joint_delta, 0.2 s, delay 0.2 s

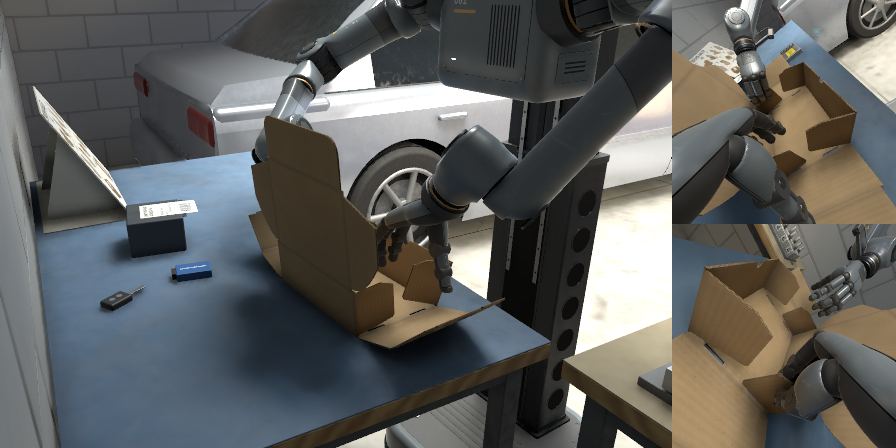R joints 37 53 -64 91 -83 29 101, 507 -43 860, 38 11 -92, -5 99 10, 0, tips 15 38 123, 24 51 125, 6 53 125, -14 66 125. L joints 83 81 -125 102 -20 32 74, 464 228 912, 0 -1 -100, -13 99 -1, 96, tips 17 13 122, 29 -106 123, 6 -107 125, -18 -107 121. Torso joints 728. Base. Camera 975 832 1306, -49 -79 -38, -85 53 -1

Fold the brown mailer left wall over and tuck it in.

R493494505492498507496501t506519492i499488495m500492497r500500500 L459559509409532621400500t500500500i500500500m500500500r500500500 B500500500
